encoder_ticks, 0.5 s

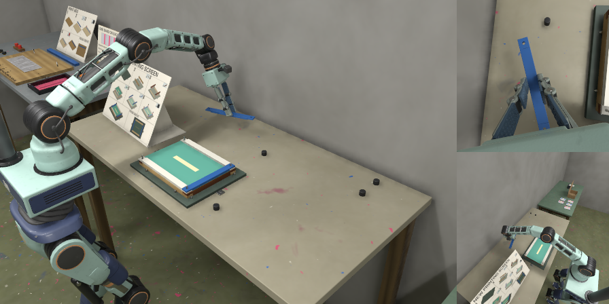R joints 1 60 16 51 142 -69 -89, 730 -33 120, 13 -36 -93, -94 -34 0, 23. Torso joints 391. Base. Camera -310 -1213 879, 56 65 -52, 74 -67 -4
2059,2732,2228,2632,3660,1268,1034,23,391,0,0,2048

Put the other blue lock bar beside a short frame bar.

2158,2456,2323,2976,3653,1381,879,0,391,0,0,2048
